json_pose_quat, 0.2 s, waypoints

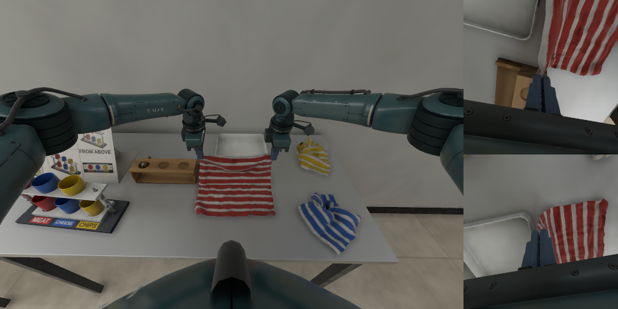R 571 -153 142, 4 0 -100, -100 0 -4, 2. L 574 114 144, 3 -1 -100, -100 -1 -3, 2. Base. Head 0 43. Camera 112 0 578, 73 0 -68, 0 -100 0
{"right": {"position": [0.571, -0.153, 0.142], "rotation": [0.013, -0.707, 0.707, -0.012], "gripper": 0.002}, "left": {"position": [0.574, 0.114, 0.144], "rotation": [0.009, -0.710, 0.704, -0.013], "gripper": 0.002}, "base": [0.000, 0.000, 0.000], "head": [-0.001, 0.750]}

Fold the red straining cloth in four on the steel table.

{"right": {"position": [0.559, -0.153, 0.135], "rotation": [0.033, -0.706, 0.706, -0.032], "gripper": 0.004}, "left": {"position": [0.561, 0.115, 0.138], "rotation": [0.031, -0.709, 0.704, -0.035], "gripper": 0.004}}
